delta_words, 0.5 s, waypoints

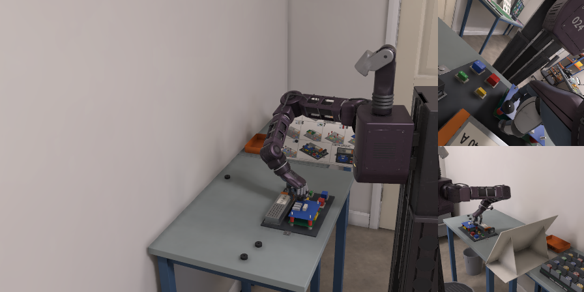R 243 929 1567, 0 100 0, 91 0 -42, 20, tips 13 19 105, 13 67 105, 5 37 62, -8 34 55, -18 33 50. Base. Camera 992, -2 41 91, 100 5 0

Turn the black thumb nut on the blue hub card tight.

R right 4 down 1 near 19 tipaway 0 close 4t500501499i499491500m500499500r500500499l500500500 B500500500
